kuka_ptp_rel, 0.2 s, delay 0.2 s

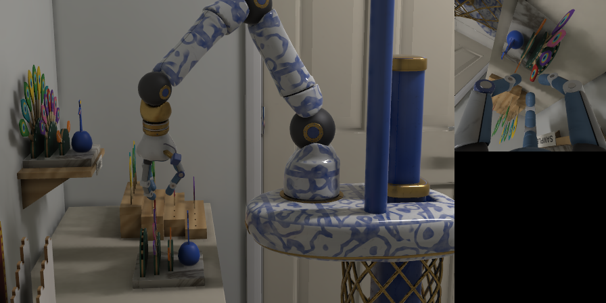R joints 9 21 34 114 -29 57 42, 443 81 989, 1 -23 -97, 100 0 1, 33, tips 0 -26 147, 21 12 146, -21 13 146. Torso joints 552. Base. Camera 385 1615 1394, -7 -98 -20, -100 7 -1

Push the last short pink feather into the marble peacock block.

PTP_REL {A1 7.85, A2 -2.17, A3 0.73, A4 2.80, A5 -0.41, A6 -2.01, A7 -6.28}
GRIP(34.5)
